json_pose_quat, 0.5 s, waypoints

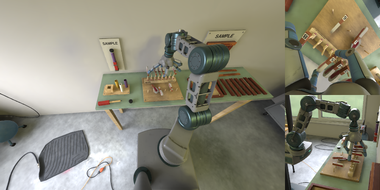R 593 -15 113, 2 0 -100, -7 100 0, 160, tips 0 -126 136, 23 0 159, 0 124 138, -84 0 160. Base. Camera 12 163 646, 57 0 -82, -1 -100 0
{"arm": {"position": [0.593, -0.015, 0.113], "rotation": [0.012, -0.034, 0.999, 0.000], "gripper": 0.160, "thumb": [0.000, -0.126, 0.136], "index": [0.023, 0.000, 0.159], "middle": [0.000, 0.124, 0.138], "ring": [-0.084, 0.000, 0.160]}, "base": [0.000, 0.000, 0.000]}

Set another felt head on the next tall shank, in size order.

{"arm": {"index": [0.029, 0.000, 0.160], "middle": [0.000, 0.126, 0.136], "ring": [-0.094, 0.000, 0.158]}}
